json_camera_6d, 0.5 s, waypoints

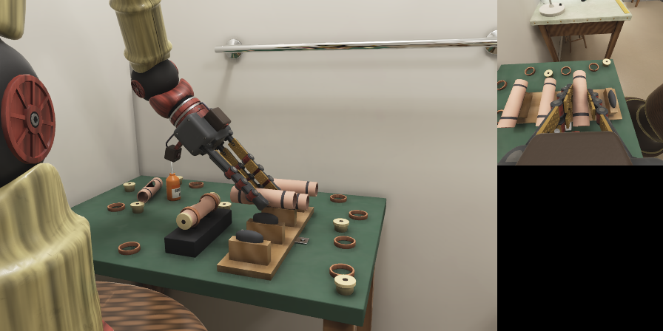R 22 50 738, 67 74 -6, -36 25 -90, 29. Camera 336, -2 -97 -26
{"arm": {"position": [0.022, 0.050, 0.738], "rotation": [0.645, -0.629, -0.434, -0.359, 0.251, -0.899], "gripper": 0.029}}

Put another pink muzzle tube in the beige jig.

{"arm": {"position": [0.024, 0.052, 0.739], "rotation": [0.657, -0.618, -0.431, -0.356, 0.249, -0.901], "gripper": 0.019}}
